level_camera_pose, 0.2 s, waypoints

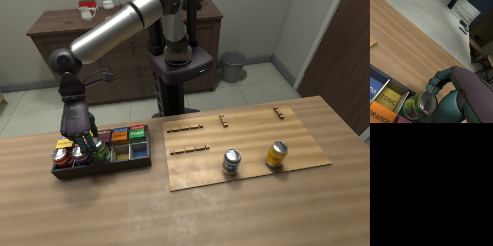R -291 491 369, 1 100 0, 16 -1 -99, 43, tips 15 14 124, 25 72 125, 6 73 125, -10 42 56, -22 42 51. Base. Camera 623, -2 74 67, 100 3 0
R427623342501600500516499401043t500500500i500500500m500500500r500500500l500500500 B500500500

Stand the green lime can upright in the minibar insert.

R427631342500600500517500401028t501524495i497487497m500488496r499501500l501499501
